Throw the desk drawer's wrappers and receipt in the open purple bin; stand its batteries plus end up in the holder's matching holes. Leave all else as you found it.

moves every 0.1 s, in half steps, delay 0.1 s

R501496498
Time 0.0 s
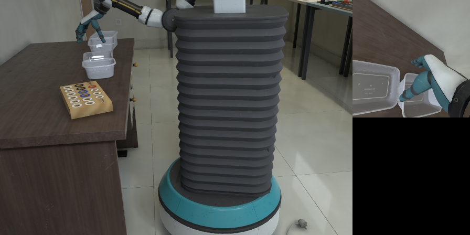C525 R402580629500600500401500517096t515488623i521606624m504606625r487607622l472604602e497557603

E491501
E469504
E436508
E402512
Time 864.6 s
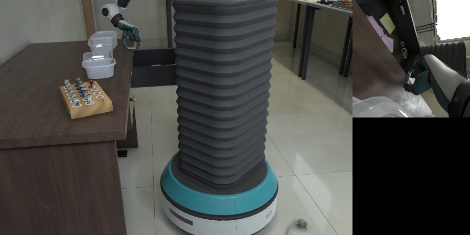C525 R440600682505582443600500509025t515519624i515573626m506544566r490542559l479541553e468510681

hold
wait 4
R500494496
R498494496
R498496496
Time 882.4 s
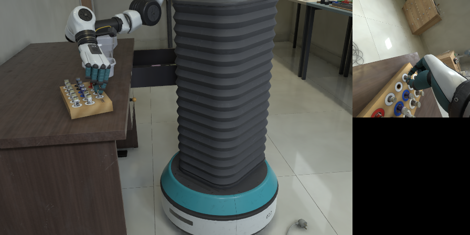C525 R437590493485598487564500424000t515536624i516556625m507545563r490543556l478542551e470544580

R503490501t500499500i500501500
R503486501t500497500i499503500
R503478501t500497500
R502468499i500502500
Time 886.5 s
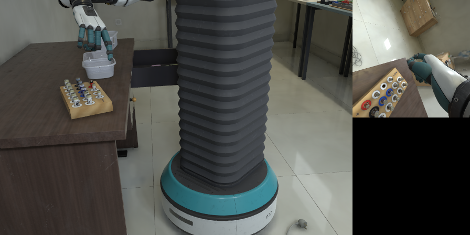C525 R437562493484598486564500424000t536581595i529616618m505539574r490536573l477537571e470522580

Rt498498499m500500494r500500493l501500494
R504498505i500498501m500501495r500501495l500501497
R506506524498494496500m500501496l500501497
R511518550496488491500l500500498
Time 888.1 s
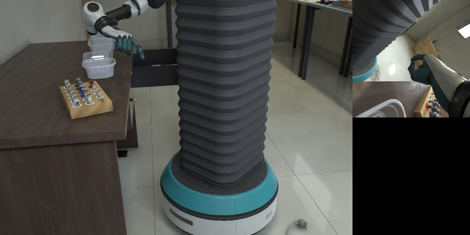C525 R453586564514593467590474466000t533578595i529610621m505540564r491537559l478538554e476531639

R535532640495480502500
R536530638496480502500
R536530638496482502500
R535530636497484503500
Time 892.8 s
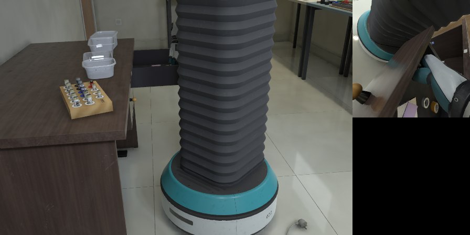C525 R497634677476596515513518403000t533578595i529610621m505540564r491537559l478538554e527510679

R501500488
R501496487
R501496487
R500496489
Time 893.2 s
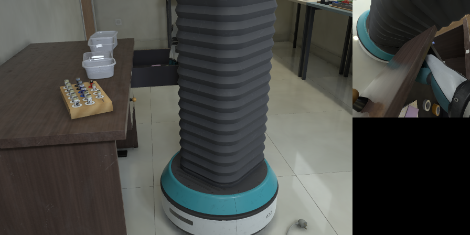C525 R497635675477596515513518403000t533578595i529610621m505540564r491537559l478538554e527511678

hold
R500494496
R501488497
R503484497
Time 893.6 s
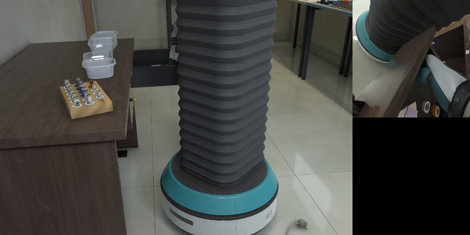C525 R497635674477596515513518403000t533578595i529610621m505540564r491537559l478538554e527510679

R503484492
R501490487
R500494489
hold
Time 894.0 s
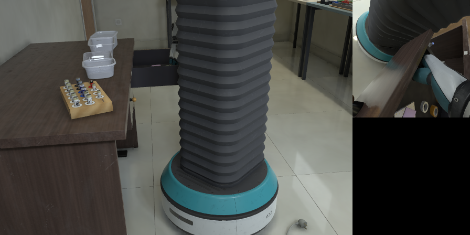C525 R497633673477596515513518403000t533578595i529610621m505540564r491537559l478538554e528508680

R501496497
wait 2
R501500497
R501504497
R501506497
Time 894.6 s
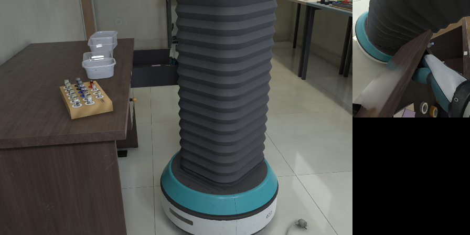C525 R498633673477596515513518403000t533578595i529610621m505540564r491537559l478538554e528509679

R499504498
R494504496
R487504495
R478504495
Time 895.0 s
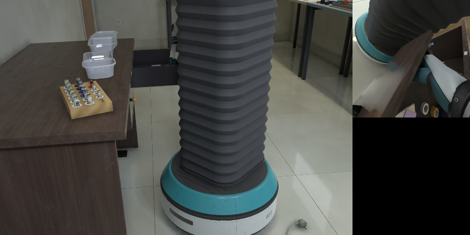C525 R497633673477596514513517402000t533578595i529611621m505540564r491537559l478538554e527509679

R472504495i500499501
R466502493
R464502492i498497502
R464500492
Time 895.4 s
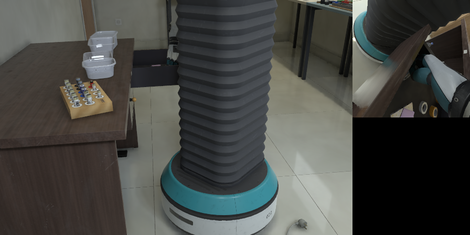C525 R493634672477596514514517402000t533578595i531612621m505540564r491537559l478538554e524510679

R467500495
R477500497i499498500
R483498497i500500499
hold
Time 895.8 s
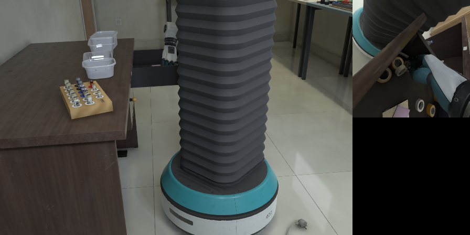C525 R487634672477596515513518403000t533578595i528609622m505540564r491537559l478538554e521511679

R497496497
hold
hold
R499488498
R499480498502500499500
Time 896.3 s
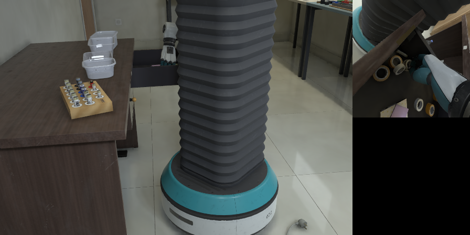C525 R486634672477596515513518403000t533578595i528610621m505540564r491537559l478538554e521511679

R498466501504498494500
R501458502506498489500
R502452504512496477500
R507454506515496469500
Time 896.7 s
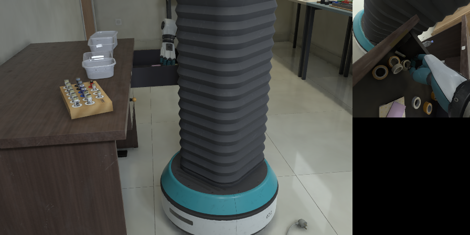C525 R486628672481597518515520403000t533578595i528610621m505540564r491537559l478538554e519503685

R510462508519494465500
R518474510519494465500
R522486510521494464500
R524496509519494465500
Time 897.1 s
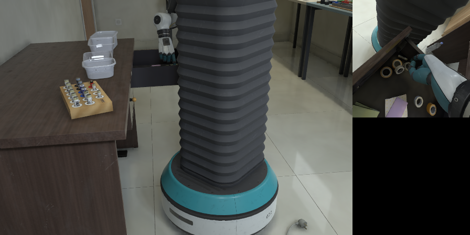C525 R489622675502596529525528407000t533578595i528610621m505540564r491537559l478538554e509498689

R526506508519494469500
R526514504515494476500
R523522498509496485500
R522528495
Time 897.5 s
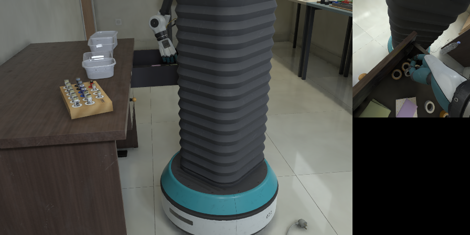C525 R495625677518590541535533412000t533578595i528610621m505540564r491537559l478538554e505504686

R521532493
R519532494
R513530494
R508524494
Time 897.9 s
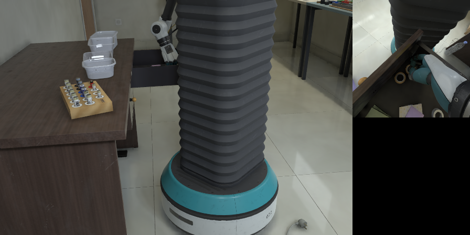C525 R499631676519589541535533412000t533578595i528610621m505540564r491537559l478538554e508510681

R503512497
hold
R501498497
hold
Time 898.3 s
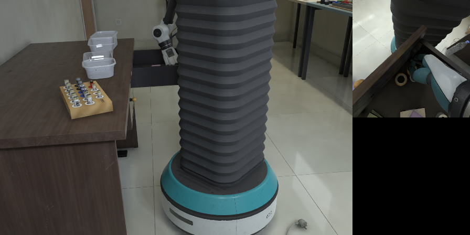C525 R499633676519589541535533412000t533578595i529610621m505540564r491537559l478538554e509512679

hold
R499496498
hold
R501498497499500503500
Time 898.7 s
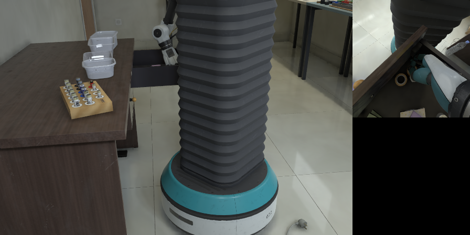C525 R500634676519589541535533412000t533578595i529610621m505540564r491537559l478538554e509512679

R504500498498500510500
R503500497494496516500
R497500497489488518500
R492498493488484521500
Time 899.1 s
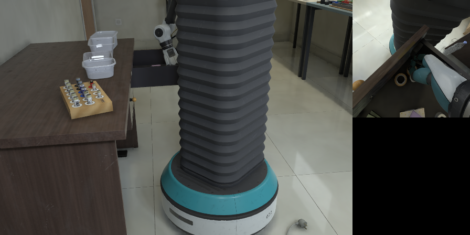C525 R499634676512592538534532412000t533578595i529610621m505540564r491537559l478538554e511511680

R492496493487490525500
R492494493488496527500
R490492493489500529500
R487492491491494528500
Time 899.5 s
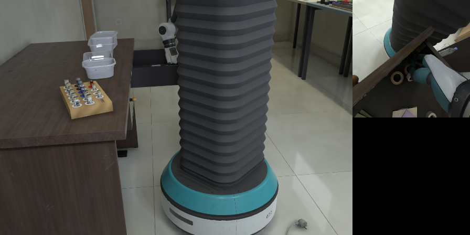C525 R497634674494595530534530411000t533578595i529610621m505540564r491537559l478538554e517509682

R484494490491486524500
R477494484495478522500
R479492483496476521500
R479492483496474521500
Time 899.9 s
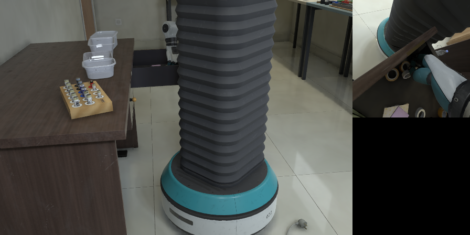C525 R493633672476594524538532413000t533578595i529610621m505540564r491537559l478538554e521508682

R479494483494474520500
R481496487494480516500
hold
R496496495499496503500
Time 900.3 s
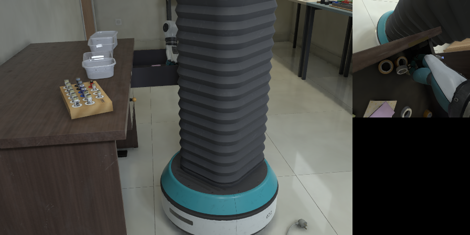C525 R489633669462591516547534418000t533578595i529610621m505540564r491537559l478538554e522508682

hold
hold
hold
R490498493494490501500
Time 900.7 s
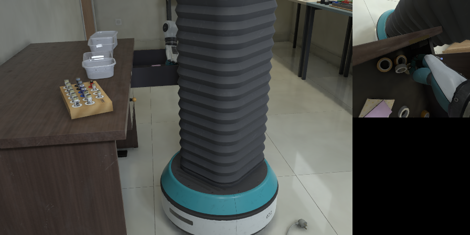C525 R488633669462591515547534419000t533578595i529610621m505540564r491537559l478538554e522508682

R478500490489480500500
R469504490489480494500
R471506493492488486500
R473502494494496487500
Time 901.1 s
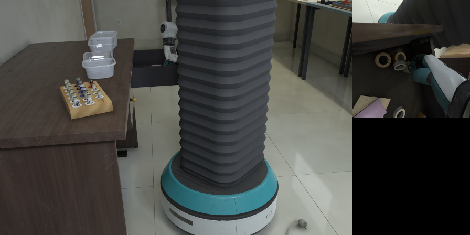C525 R484634668464593505557526422000t533578595i529610621m505540564r491537559l478538554e516511680

R478498495
R478496495
R478496495
R473498494
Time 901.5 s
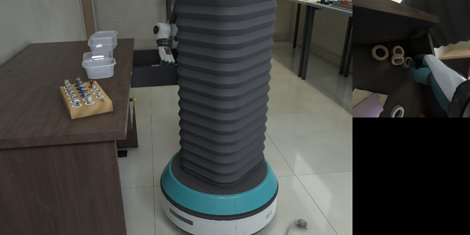C525 R480634667467594503558523422000t533578595i529610621m505540564r491537559l478538554e512512679

R470498496
R467498495
R467496495
R469496494
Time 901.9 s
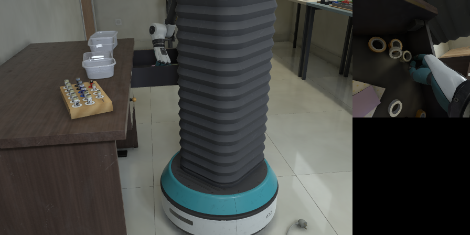C525 R474634666466594504558523422000t533578595i529610621m505540564r491537559l478538554e508514678

R470496496
R472498497
R478496495
R490492498
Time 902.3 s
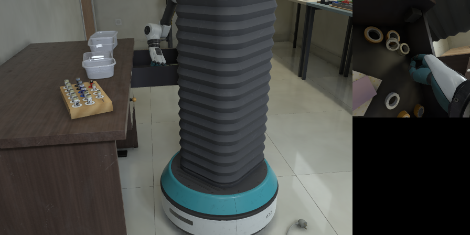C525 R468634666466594504558523422000t533578595i529610621m505540564r491537559l478538554e505515677

R496484500
R495472502
R486462504
R475460503
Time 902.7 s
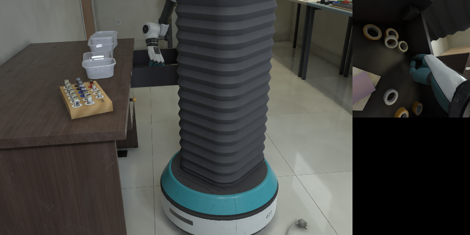C525 R467631666466594504558524422000t533578595i529610621m505540564r491537559l478538554e504511680

R462464499
R456472496
R456480496
R473490494
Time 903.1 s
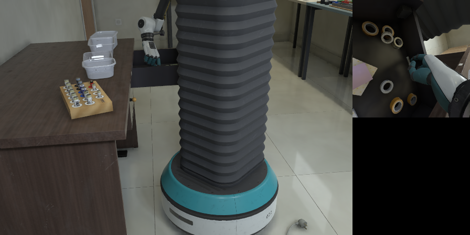C525 R459625667467594504558524422000t533578595i529610621m505540564r491537559l478538554e499507683

R488494497
hold
hold
hold
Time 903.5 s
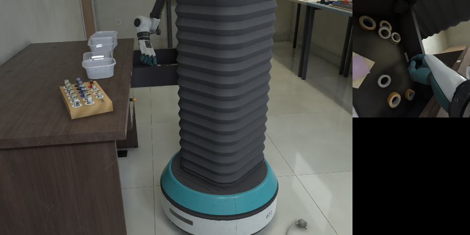C525 R457625666466594504558523422000t533578595i529610621m505540564r491537559l478538554e498507682

R501476497
R500454500500496500500
R500438515497480499500
R500440529493468499500
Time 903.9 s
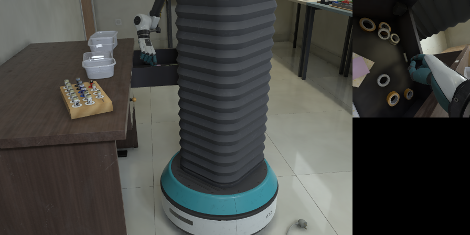C525 R457618667466594502561523424000t533578595i529610621m505540564r491537559l478538554e496500687

R499454527480474494500
R497470512468490488500
R497486493467508486500
R499496478474516490500
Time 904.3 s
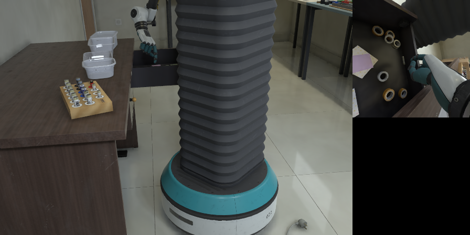C525 R457612670473595482569506428000t533578595i529610621m505540564r491537559l478538554e493499687

R502498479487514495500
hold
hold
R499498498500500500500
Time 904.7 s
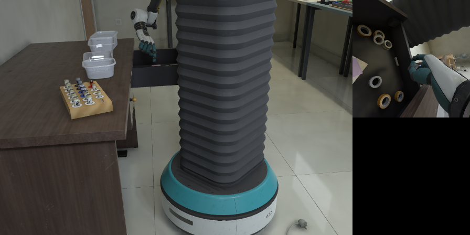C525 R457612668474594478565500424000t533578595i529610621m505540564r491537559l478538554e494502685

hold
hold
hold
Rt500498502
Rt499484516i496499501m500501502r500501500
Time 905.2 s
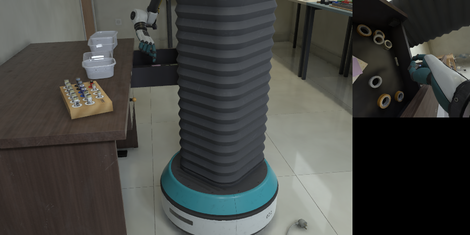C525 R457612668474594478565500424000t533578595i529610621m505540564r491537559l478538554e494502685

Rt494457529i491498502m501501505r500501501l500500501
Rt489432527i491497502m501503508r500502505l501500502
Rt486430512i492497502m501501507r500501504l501501504
Rt488451500i495498501m500502505r500501505l501501504
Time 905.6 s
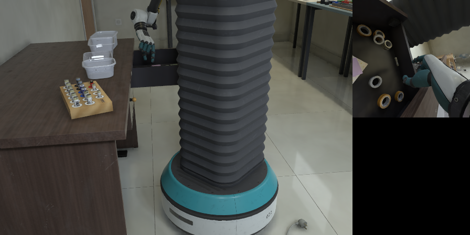C525 R457612668474594478565500424056t520503626i517607623m506542572r491539563l479538558e494502685

Rt493475496r499501503
hold
Rt499497499r500501501
R502498499501508497500t499512501i499489502
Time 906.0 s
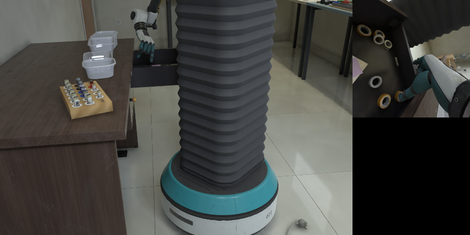C525 R457612668474594478565500424072t516488623i516606624m506543574r490540565l479539559e494502685

R506502499499524494500t499511501i499488501
R511508500500546489500t500514500i500488500
R514512502499566483500t500511500i500494499
R517516503496580477500t500513500i500490499
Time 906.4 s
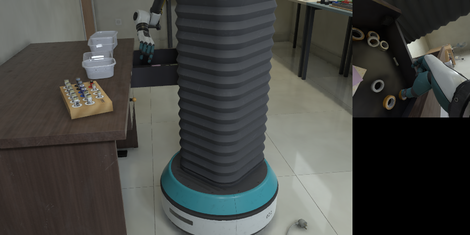C525 R459615669476596486535495407045t515506624i515590625m506543574r490540566l479539559e499504685

R518516505493588475500t500505500i500496500
R519518503490592474500t500508500i500492500m500500498r500500498l500501498
R518520501487594471500t500501500i500498500m500500501r499500500l500501500
R516522497484594470500t500504500i500494500m500501500
